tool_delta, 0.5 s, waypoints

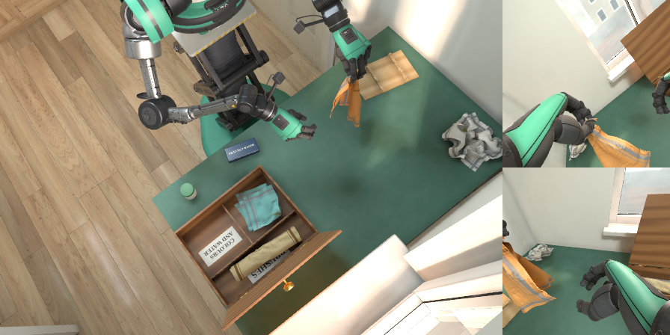R 31 1169 557, 51 79 34, 54 2 -84, 24, tips 15 27 125, 24 66 125, 7 67 125, -10 40 66, -21 39 59. L 161 1052 643, 18 94 -30, -47 35 81, 0, tips 20 -45 122, 24 -59 125, 6 -54 124, -10 -43 56, -22 -42 51. Base. Camera 2203, -11 93 34, 99 12 0

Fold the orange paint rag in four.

R478498532517521500506t500497500i500502500m500502500r500500500l501500500 L534477475496498493500t497493497i499508497m500503498r500500500l501501500 B500500500
